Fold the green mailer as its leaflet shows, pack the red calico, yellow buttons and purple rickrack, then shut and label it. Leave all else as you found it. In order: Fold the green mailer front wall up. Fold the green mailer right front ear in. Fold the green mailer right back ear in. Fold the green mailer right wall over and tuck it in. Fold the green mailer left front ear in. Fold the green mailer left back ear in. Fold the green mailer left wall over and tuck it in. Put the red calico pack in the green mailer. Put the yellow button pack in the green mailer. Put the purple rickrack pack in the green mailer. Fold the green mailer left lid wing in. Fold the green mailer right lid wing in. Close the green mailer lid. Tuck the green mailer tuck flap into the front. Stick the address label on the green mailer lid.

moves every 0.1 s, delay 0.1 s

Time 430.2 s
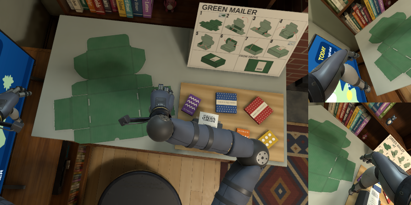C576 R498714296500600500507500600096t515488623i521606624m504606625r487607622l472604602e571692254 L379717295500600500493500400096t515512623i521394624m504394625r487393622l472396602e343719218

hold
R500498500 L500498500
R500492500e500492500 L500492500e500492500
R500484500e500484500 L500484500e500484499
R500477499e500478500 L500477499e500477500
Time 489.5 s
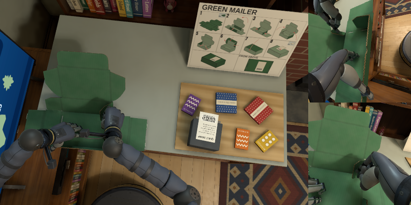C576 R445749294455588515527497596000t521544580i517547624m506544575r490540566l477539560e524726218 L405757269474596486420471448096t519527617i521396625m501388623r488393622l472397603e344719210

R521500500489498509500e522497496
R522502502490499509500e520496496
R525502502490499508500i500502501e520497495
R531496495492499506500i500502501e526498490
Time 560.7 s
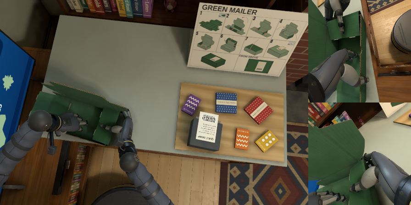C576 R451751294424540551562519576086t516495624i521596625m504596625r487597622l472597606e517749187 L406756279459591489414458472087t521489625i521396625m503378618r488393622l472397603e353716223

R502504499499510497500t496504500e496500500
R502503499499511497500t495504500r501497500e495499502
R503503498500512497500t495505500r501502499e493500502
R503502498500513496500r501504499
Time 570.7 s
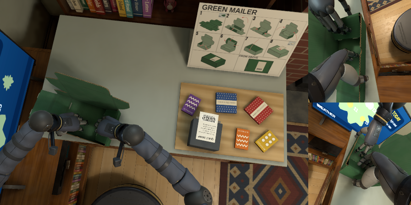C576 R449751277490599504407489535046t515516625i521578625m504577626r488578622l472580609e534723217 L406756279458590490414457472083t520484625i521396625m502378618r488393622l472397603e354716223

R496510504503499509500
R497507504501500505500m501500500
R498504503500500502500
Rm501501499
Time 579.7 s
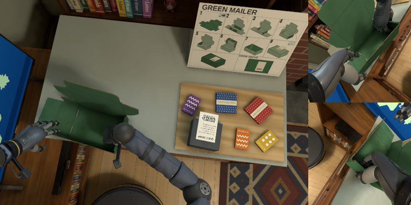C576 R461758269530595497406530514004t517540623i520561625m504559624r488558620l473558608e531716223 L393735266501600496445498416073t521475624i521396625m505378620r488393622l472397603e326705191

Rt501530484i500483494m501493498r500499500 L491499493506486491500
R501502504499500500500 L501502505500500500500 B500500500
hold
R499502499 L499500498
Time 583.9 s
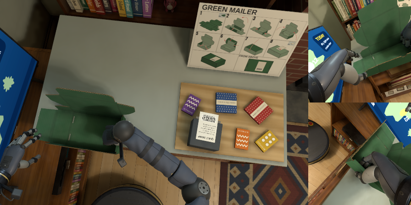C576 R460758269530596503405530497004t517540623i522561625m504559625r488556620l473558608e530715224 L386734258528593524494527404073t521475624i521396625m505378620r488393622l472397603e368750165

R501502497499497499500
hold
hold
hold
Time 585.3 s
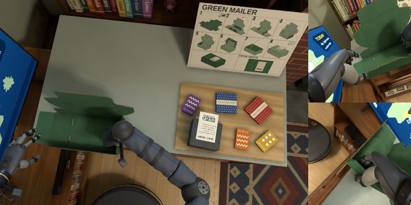C576 R460759269530595503405530493023t516529623i522570625m504566625r488565621l473567609e530715224 L386734258528593524493527404073t521475624i521396625m505378620r488393622l472397603e368750165

hold
Rr500501500
hold
hold
hold
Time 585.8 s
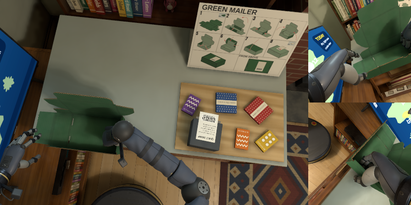C576 R460759269530595503405530493025t515527624i521567625m504567626r488568621l472569609e530715224 L386734258528593524493527404073t521475624i521396625m505378620r488393622l472397603e368749165

hold
hold
hold
R501498499
R501497498
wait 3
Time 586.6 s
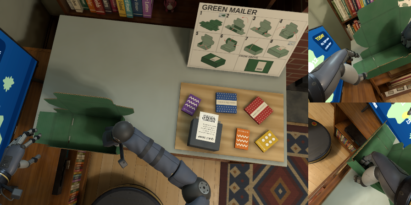C576 R461758268530595503405530493025t515527624i521567625m504567626r488568621l472569609e531715224 L386734258528593524493527404073t521475624i521396625m505378620r488393622l472397603e368749165

R501493501500502504500t500494500i500506500m500506500r500506500l500507500
R501485502500505507500
R502481502500506509500l500505500
R502480502500507509500
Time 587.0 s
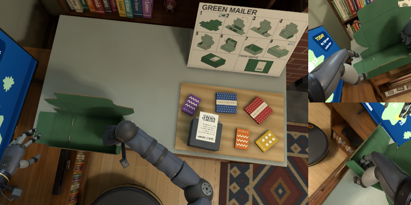C576 R460754269524597502403524498035t515522624i522572625m504572626r488573622l472575609e533715224 L386734258528593524493527404073t521475624i521396625m505378620r488393622l472397603e368749165

R502480502500507509500
R501479502500507509500
R502480502500507509500
R503481502500506508500
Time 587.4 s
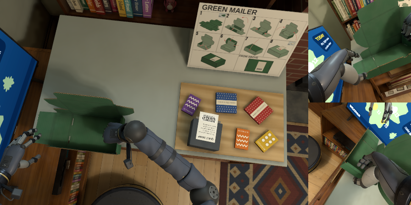C576 R461746269512599500401512506037t515521624i522573625m504573626r488573622l472575609e537715222 L386734258528593524493527404073t521475624i521396625m505378620r488393622l472397603e368750165

R509487502500505504500
R514493502499504499500
R511497501
hold
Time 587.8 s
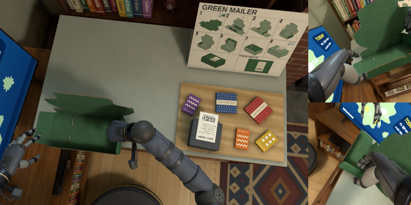C576 R465740270507600499401507515037t515521624i522573625m504573626r488574622l472575609e541715220 L386734258528593524493527404073t521475624i521396625m505378620r488393622l472397603e368750165

R501500499500500499500
hold
R500500500
hold
R500505500
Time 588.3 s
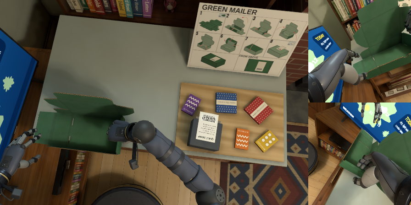C576 R465740270508600499401508515037t515521624i522573625m504573626r488574622l472575609e542714220 L386734258528593524493527404073t521475624i521396625m505378620r488393622l472397603e368749165

R501510500
R501512500
R501509500
R501508500
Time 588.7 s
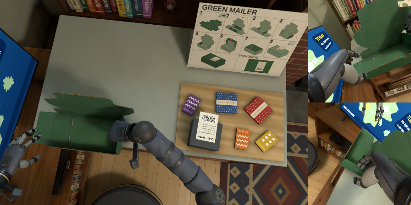C576 R465743270507600499401507515037t515521624i522573625m504573625r488574622l472575609e542716219 L386734258528593524493527404073t521475624i521396625m505378620r488393622l472397603e368749165

R501510500
R502513500
R503514500m500504503 L501500501
R504516499m500506504
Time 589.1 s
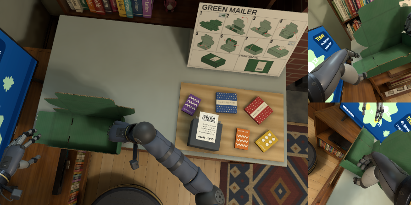C576 R465745270506600500401506515034t515521624i522573625m504568622r488574622l472575609e542716219 L386734258528593525494527404073t521475624i521396625m505378620r488393622l472397603e368749165

R503516499
R503515499m500512506
R502513499m500516508
R502508499m500519509
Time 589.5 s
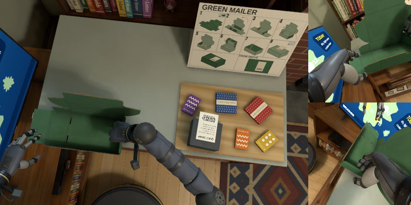C576 R465746270506600501401506515031t515521624i522573625m504562619r488574622l472575609e542717218 L386734258528593525493527404073t521475624i521396625m505378620r488393622l472397603e368749165

R501503499m500521509
R501499499m499522509
R501497499m499518506
R500493500m499515504
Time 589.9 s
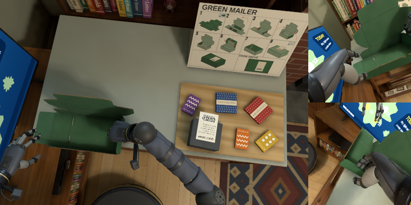C576 R465744270506600500401506515037t515521624i522573625m504573625r488574622l472575609e542716219 L386734258528593524493527404073t521475624i521396625m505378620r488393622l472397603e368750165

R499490500m500503501
R499490500m500490497
Rm500487497
Rm500491497
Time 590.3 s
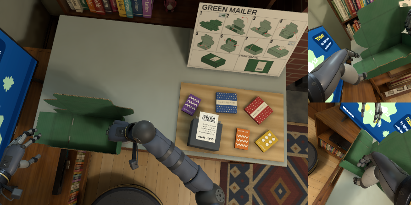C576 R465741270508600499401508515040t515521624i522573625m504579628r488574622l472575609e542715220 L386734258528593524493527404073t521475624i521396625m505378620r488393622l472397603e368750165

hold
R499500500t500496500i499505500m500503499r500504500l500505500
R494499501t500487500i499513500m500512500r500513500l500513500
R489498501t500485500i500515500m500515500r500514500l501513500
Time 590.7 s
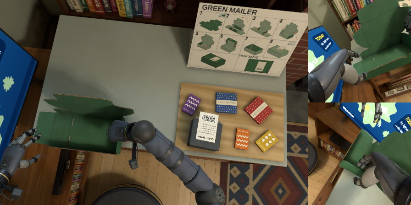C576 R465741270508600499401508515041t515519624i521575625m504575625r488575622l472578610e542715220 L386734258527593524493527404073t521475624i521396625m505378620r488393622l472397603e368750165

R486498502500500499500t500488500i500511500r500511500
R485498502r500505500l501503499
R484499502500500499500l500502499
R485503501
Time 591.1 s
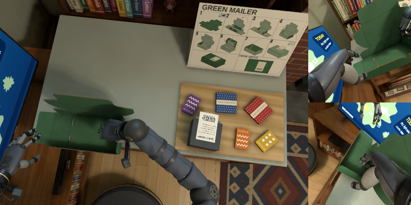C576 R459740271509600499401509515068t515505625i521588625m504589625r488588622l473588609e537714223 L386734258527593524494527404073t521475624i521396625m505378620r488393622l472397603e368749165

R490514500l499503499
R495524500
R499530500
R500531500500500500500
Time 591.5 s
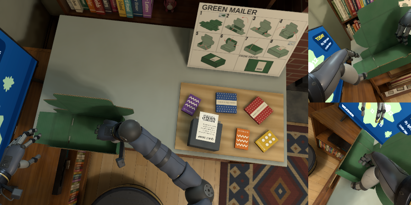C576 R455747271509600499402509515069t515505624i521588625m504589625r488589622l473589609e533716223 L386734258528593524494527404073t521475624i521396625m505378620r488393622l472397603e368750165

R500530500
R500527500
R500521500
R500516500
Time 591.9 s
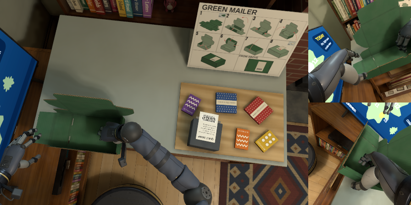C576 R455759271509600499402509515069t515505624i521588625m504589625r488589622l473589609e533720220 L386734258528593524493527404073t521475624i521396625m505378620r488393622l472397603e368750165

R500513500
R501513499
R502513499
Ri500502500
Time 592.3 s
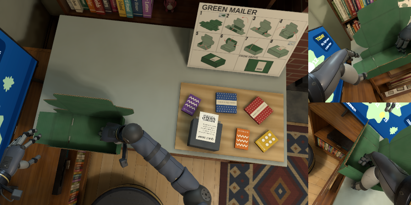C576 R455761271507600500401507515067t515505624i521587625m504587625r488589622l473589609e532722218 L386734258527593525493527404073t521475624i521396625m505378620r488393622l472397603e368749165

hold
Ri500503501m501503501
hold
Rm501504501 Lt514493499i501493497m500498500
Ri500504500 Lt537474490i502479490m500490497r499492497l499498499
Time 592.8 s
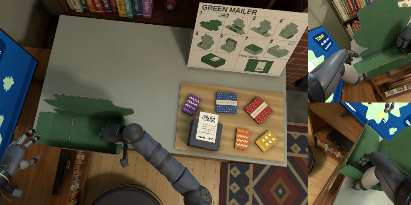C576 R455761272506600500401506515067t515505624i521587626m504587625r488589622l473589609e533723218 L386734258527593525493527404073t521475624i521396625m505378620r488393622l472397603e368749165

Lt546454475i504470482m500478490r498479491l496494496
Ri500505500 Lt532440460i505469476m499478488r496473486l491485489
Ri500505500 Lt502443458i504479481m499480486r496472481l490483486
Rm500504501 Lt489462470i502489489m499489490l492488489
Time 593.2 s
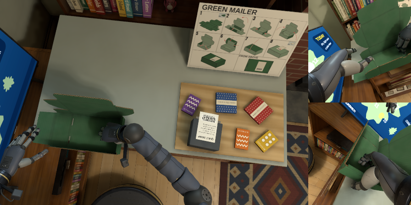C576 R455761272506600500401506515068t515505624i521587626m504588625r488589622l473589609e533723218 L386734258527593525493527404057t569435603i525368609m505358612r486375614l468391599e368750165

Lt489482486i501497496m500496496r499493494
Lt495498500i497509509m500508507r500502501l498498497
Ri500506500 Lt497514510i491540526m499546522r500522514l500506505
Rm499504501 Lt490529514i491572528m500591505r503571515l505541517
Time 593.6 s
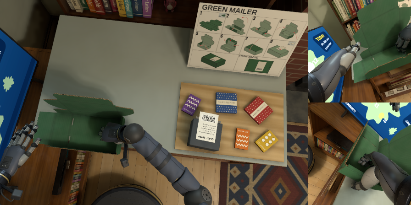C576 R455761272506600500401506515068t515505624i521587626m504588625r488589622l473589609e533723218 L386734258527593525493527404028t559398574i526360601m504350605r483359602l461379588e368750165

Ri500506499 Lt478541509i494578516m502596467r506595481l514575499
Lt468543497i499557502m503562454r507575454l516572472
Lt475532494r504534452l507544460
Ri501506500 Lt484519494i500509498r501506476l504511471
